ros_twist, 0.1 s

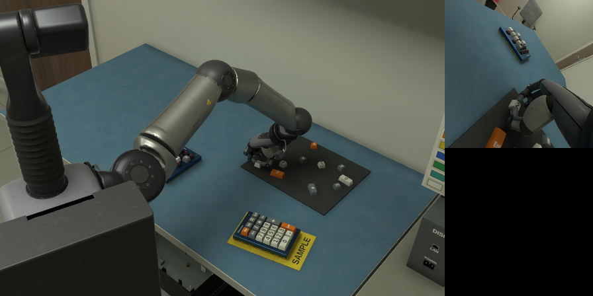R 269 -573 820, 0 0 -100, 88 48 0, 6, tips 15 25 90, 16 50 92, 6 37 58, -8 34 51. Base. Camera -682 65 1787, 68 -38 -62, -48 -88 1

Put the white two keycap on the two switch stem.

twist: {linear: {x: 0.036, y: 0.060, z: 0.061}, angular: {x: 0.00, y: 0.00, z: -0.47}}
gripper: {position: 0.002}
thumb: {thumb_x: 0.000, thumb_y: 0.000, thumb_z: 0.000}
index: {index_x: 0.000, index_y: 0.000, index_z: 0.000}
middle: {middle_x: 0.000, middle_y: 0.000, middle_z: 0.000}
ring: {ring_x: 0.000, ring_y: 0.000, ring_z: 0.000}
cmd_vel: {linear: {x: 0.000, y: 0.000}, angular: {z: 0.00}}
